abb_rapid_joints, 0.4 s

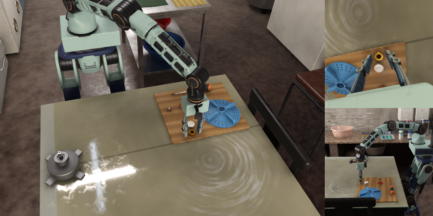R joints -27 74 16 48 -19 58 38, 600 374 36, 3 1 -100, 6 -100 -1, 51. Torso joints 404. Base. Camera 1370 12 1009, -68 20 -71, 26 96 2
MoveAbsJ [-26.9,74.5,16.4,47.6,-19.1,58.1,38.0], vmax, fine, tool0;
g_MoveTo 50.6;
Set_torso [404.4];
Set_base [0.0,0.0,0.0];

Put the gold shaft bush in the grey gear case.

g_MoveTo 1.7;
Set_base [-0.1,-0.1,0.0];
